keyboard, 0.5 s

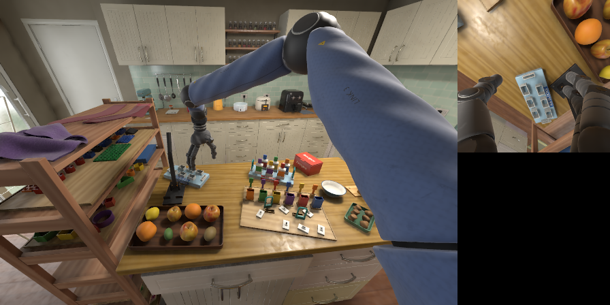R -138 449 698, 0 100 -1, -70 -1 -71, 124, tips 0 -74 179, 15 73 180, -15 73 180. Base. Head -5 30. Camera 640, 0 50 87, 100 0 0

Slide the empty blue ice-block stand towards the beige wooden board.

> a33 f89 w40 q19 z13 thumb 0 -11 -3 index 0 10 -2 middle 0 10 -2
